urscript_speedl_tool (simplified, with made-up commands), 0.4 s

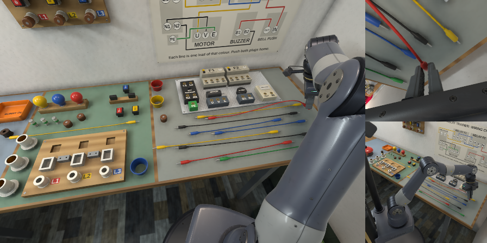R 494 471 453, 33 93 -14, 40 -1 92, 10. Base. Head 20 52. Camera 545, 0 79 61, 100 0 0

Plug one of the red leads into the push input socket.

speedl(in_tool([-0.021, 0.033, -0.020, 0.16, 0.63, 0.70]), a=5)
rq_move(254)
set_base([0.000, 0.000, 0.000])
set_head([0.00, 0.00])
